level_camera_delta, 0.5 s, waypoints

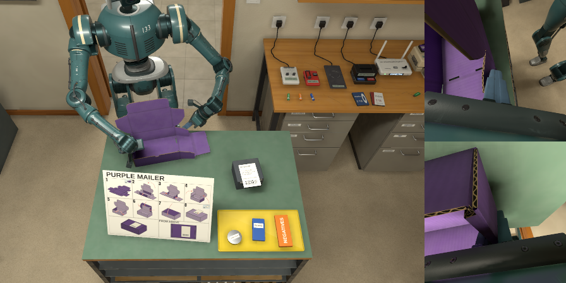R -345 1359 946, -10 85 52, -97 2 -23, 9. L -107 1339 1051, -70 70 -14, 22 39 90, 0. Base. Camera 2269, 2 81 59, 100 -2 0

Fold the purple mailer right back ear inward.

R499507502503499500496 L474500446524552481500 B500500500
